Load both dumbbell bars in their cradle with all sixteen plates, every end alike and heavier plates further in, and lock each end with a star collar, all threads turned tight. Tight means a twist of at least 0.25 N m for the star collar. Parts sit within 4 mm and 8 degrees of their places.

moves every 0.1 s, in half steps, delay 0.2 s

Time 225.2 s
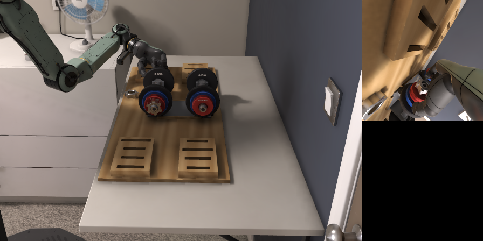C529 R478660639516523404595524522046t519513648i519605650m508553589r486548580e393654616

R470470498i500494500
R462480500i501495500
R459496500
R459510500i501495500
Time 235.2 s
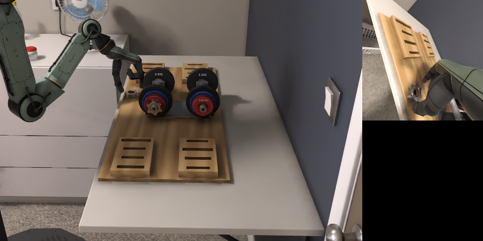C529 R454671633516594470588500547041t519515648i519597650m508553589r486548580e372665582

R499516498t500504500i500495500
R500508500t500503500i500495500
Rt500503500i500495500
Rt500504500i500495500
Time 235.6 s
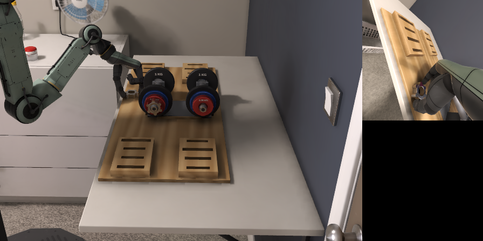C529 R454676633516594470588500547031t519521648i519591650m508553589r486548580e369665579

Ri500495500
Rt500505500i500495500
Rt500505500i500495500
Rt500506500i501494500
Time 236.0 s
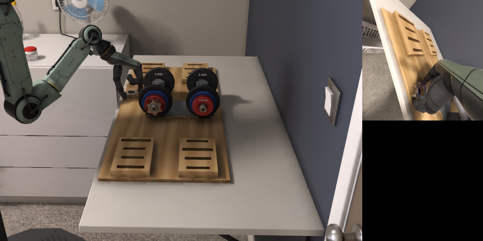C529 R454676633516594470588500547028t519522649i519586650m508552589r486548580e369665579

R500502500t500505500i500499500
Rt501506499i501493499r500500499
R500500500t502517496i503483495m500500497r500500497
R500488500t503527493i505472491m500500496r500500496
R502474503t503528492i505471490
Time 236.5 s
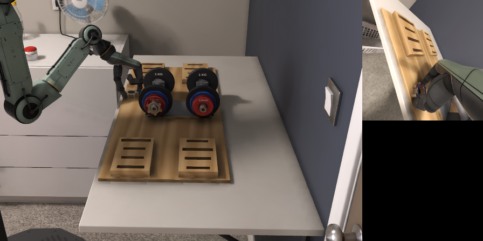C529 R454676633516594470588500547023t519525649i520584650m508552589r486548580e369665579

R511454517501502502500t502529492i504471491m500500496r500500497
R523438533505504503500m500500496r500500497
R542432546515508509500t503529492m500500496r500500497
R558434551523514513500m500500496r500501497
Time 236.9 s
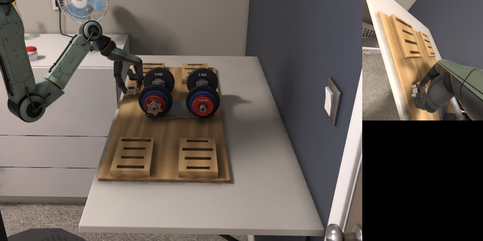C529 R455670635516594471588500547020t519527648i521581650m508553585r486548575e373665583

R566438545527516514500m500500496r500501497
R566446532528516516500
R564454516530516515500m500501497r500501497
R561462503530516515500
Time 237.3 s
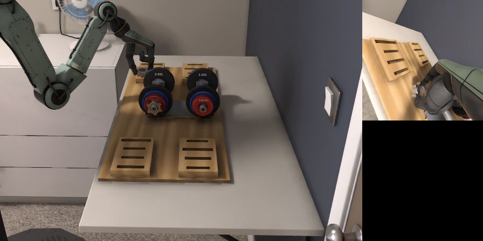C529 R465658644507598482592500540021t519527649i521581650m508553580r486549572e392660599

R557468488530516515500
R554470475530516515500m500501499r500502498
R549474461530516515500
R545476451528516513500
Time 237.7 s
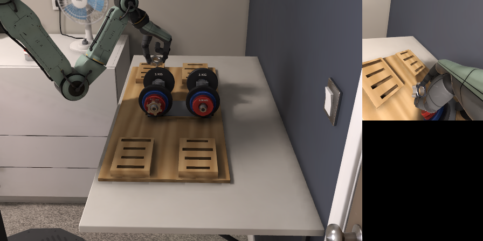C529 R480648648492599507596505527021t519527649i520581650m508554577r486550569e408654601

R545480441528516513500
R542480434530516515500
R537484425528516516500
R535486416528516516500
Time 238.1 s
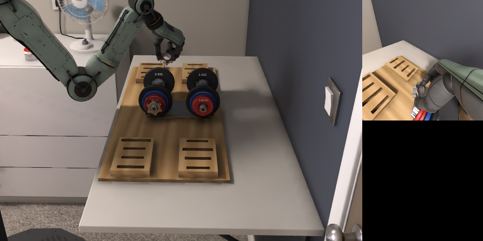C529 R490642638483594530598512517022t519527649i520581650m508555576r486552567e417651593

R532488408530516515500
R530490402527516514500
R527492399527516514500
R525496396528516516500
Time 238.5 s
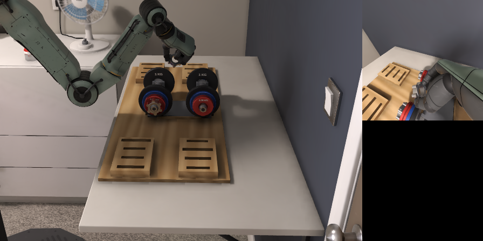C529 R497639624478584550598520510022t519527649i520581650m508555576r486552567e421650580

R524502392528516516500
R522504390527516514500
R522510390527516514500
R522518393527516514500
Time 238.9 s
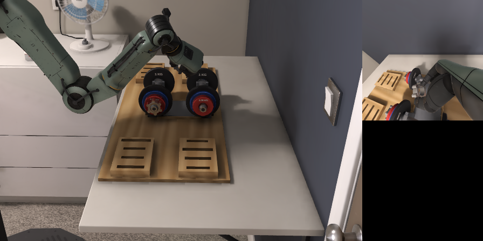C529 R503637598476565572595531503022t519527649i520581650m508555576r486552567e422648566

R526530398527516514500
R528540404527516514500
R529552421524516514500
R532564441519514511500
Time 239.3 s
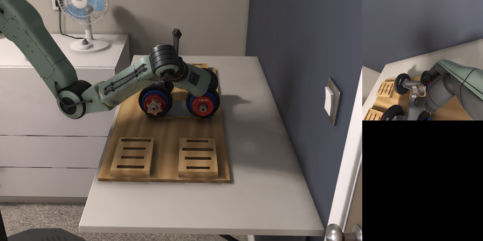C529 R509640575479545587591542500022t519527649i520581650m508555576r486552567e422646553

R534568468509508505500
R531568491
R525552503498502501500
R516532508
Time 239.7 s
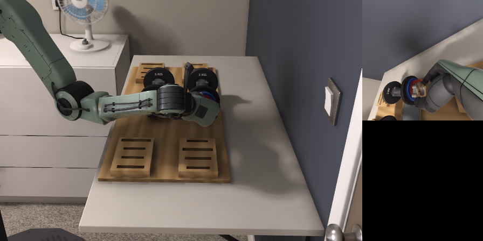C529 R516653561484529594587550499021t519527649i520581650m508555576r486552567e423643546

R508516507
hold
R500500503
hold
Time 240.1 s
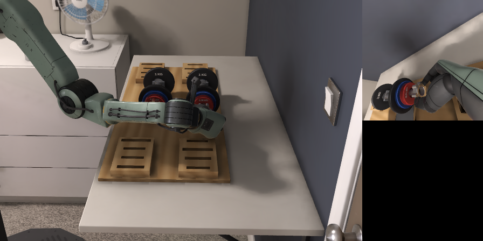C529 R520661562484529594587550499021t519527649i520581650m508555576r486552567e425641546

hold
hold
R498502507
R497504512
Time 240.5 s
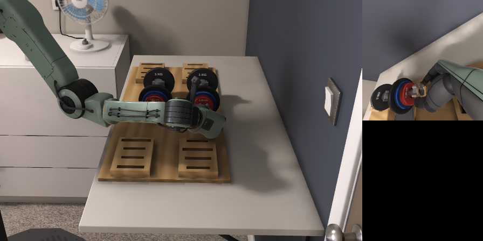C529 R520662562485530594587550498021t519527649i520581650m508555576r486552567e425642547

R498502517
R501498517t505529492
R500498510501500507500
R501500504501500514500
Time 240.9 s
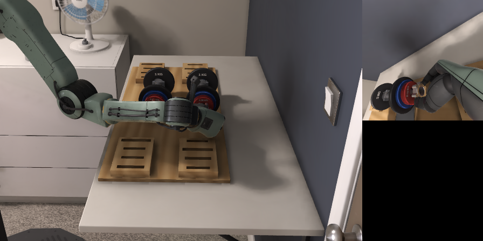C529 R520662565485530594587550498021t519527649i520581650m508555576r486552567e424643548

R501500504500498523500
R501500504501498530500
R501500504502500532500
R501500504501500530500
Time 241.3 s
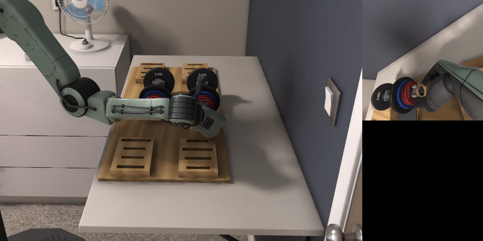C529 R520662565482528594581559498022t520527649i520581650m508555576r486552567e426641548

R501500504500498523500
R501500504500498516500
hold
hold
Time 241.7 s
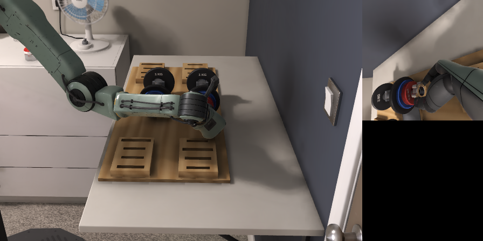C529 R520662565476522595567574499022t520527649i520581650m508554576r486552567e432636546

Rt503522495i503479494
R500500503t501508499i501493499
Rt500499500i500501500
R500500500
R502498499500502500500
R503494498500508503500t500499500i500500499
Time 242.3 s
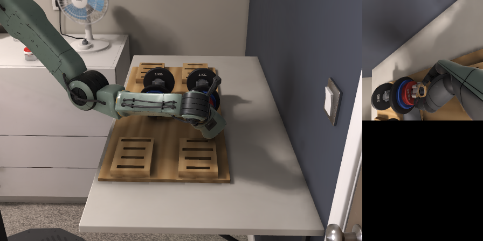C529 R520662565475522594564576499024t520526649i520582650m508554576r486552567e433634546

R509488495498514504500t501498500i500502500
R512482496497518505500t500494500i499508500m500499504r500498504
R512478498497520505500t501492500i500512500m500498508r500497507
R510474503497522505500t500490499i500514499m500498509r500497508
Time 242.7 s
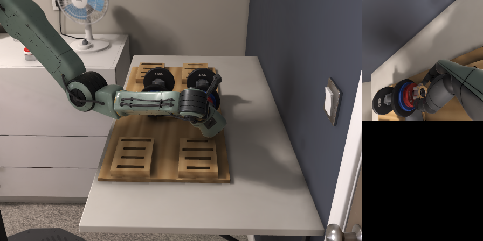C529 R522661565482522596562578494029t519522649i519586650m508554576r486552567e432636546

R507474505498524507500t500493500i500509500m500499508r500499507
R503474508498522507500t500498500i500503500m500500506r500499505
R500476510498520504500i500499500r500500504
R497480512498516504500
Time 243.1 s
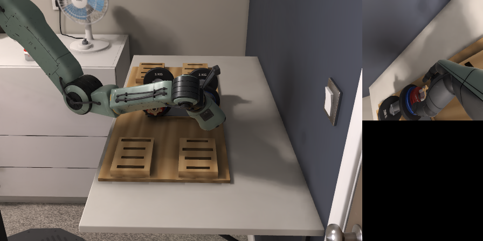C529 R524655565498525597556580481045t519512649i519601650m508552587r486549577e429639549

R492488512500510503500i500499500
R487496510501504502500
R485500504
R483504501500500500500
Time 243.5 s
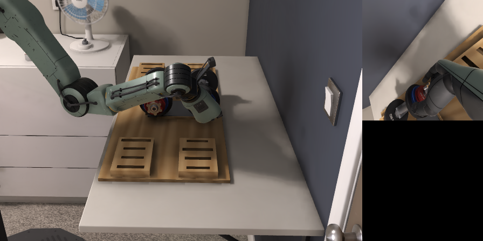C529 R524652568508526596552581474043t520513649i519599650m508552589r486549579e426643552

R490508500
R497514500
R496524501
R488528502
